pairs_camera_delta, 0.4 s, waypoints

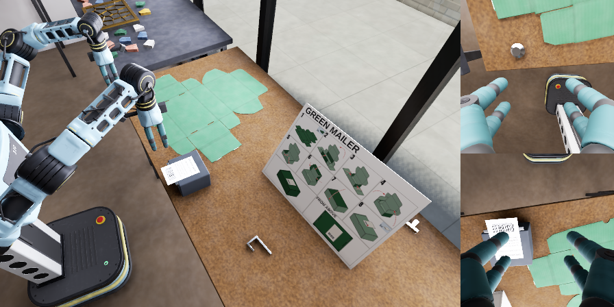R -239 -58 887, 0 61 79, -38 -73 57, 73, tips 19 -44 131, 19 46 131, -19 46 131, -19 -46 131. L -491 -315 1136, 0 61 79, 43 71 -55, 74, tips 19 44 131, 19 -46 131, -19 -46 131, -19 46 131. Base. Camera 1629, -1 -61 -79

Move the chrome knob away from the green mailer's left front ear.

R: position x=+0 y=+0 z=+0 rotation rx=+0.1 ry=+0.0 rz=+0.0 grip=-34 thumb thumb_x=+0 thumb_y=+20 thumb_z=+0 index index_x=+0 index_y=-18 index_z=+0 middle middle_x=+0 middle_y=-18 middle_z=+0 ring ring_x=+0 ring_y=+18 ring_z=+0 | L: position x=+12 y=+0 z=+53 rotation rx=+0.4 ry=-2.0 rz=-2.9 grip=-32 thumb thumb_x=+0 thumb_y=-18 thumb_z=+0 index index_x=+0 index_y=+17 index_z=+0 middle middle_x=+0 middle_y=+17 middle_z=+0 ring ring_x=+0 ring_y=-17 ring_z=+0
